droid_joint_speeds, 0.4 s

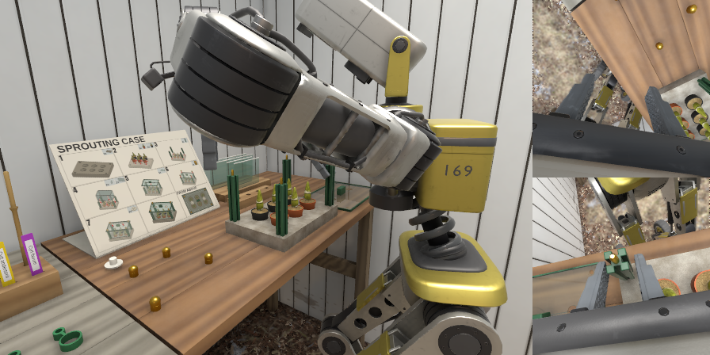R joints 97 70 -93 131 -46 97 -97, 200 -208 940, -61 21 -76, 33 94 0, 33. L joints 122 58 -89 113 -63 108 -94, 350 240 1061, 0 0 -100, 44 -90 0, 64. Torso joints 326. Base. Camera 93 696 1156, 31 -92 -25, -95 -32 -2

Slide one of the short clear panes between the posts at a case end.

[0.26, -0.09, 0.21, -0.34, 0.33, 0.34, 0.12, 0.70, 0.00, 0.00, 0.00, 0.00, 0.00, 0.00, 0.00, 0.41, 0.001, 0.000, 0.000, 0.000]
